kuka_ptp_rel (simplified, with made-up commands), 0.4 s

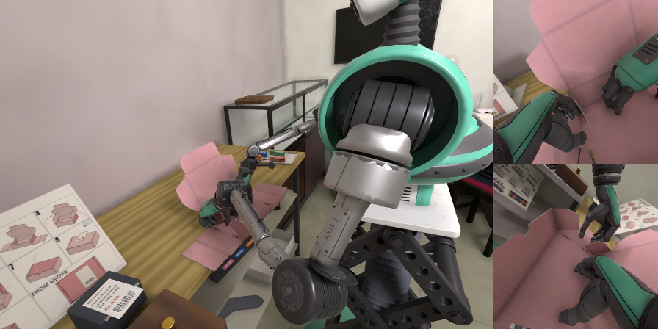R joints 55 34 -78 80 88 -46 -48, 472 -40 16, 2 1 -100, 17 99 1, 82, tips 15 -2 124, 21 93 126, 3 97 125, -12 96 122, -27 97 106. L joints 13 28 -33 107 14 -63 45, 475 99 49, 3 -23 -97, -100 -1 -3, 33, tips 15 -23 125, 21 -71 125, 4 -71 126, -13 -71 122, -27 -73 109. Torso joints 333. Base. Camera 12 623 563, 49 -77 -41, -86 -49 -10

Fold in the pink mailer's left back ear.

R: PTP_REL {A1 0.01, A2 0.01, A3 -0.02, A4 0.06, A5 -0.05, A6 0.01, A7 0.07}
R: GRIP(80.8)
L: PTP_REL {A1 2.95, A2 -5.92, A3 -3.91, A4 -8.46, A5 -6.52, A6 7.39, A7 -0.43}
L: GRIP(32.5)
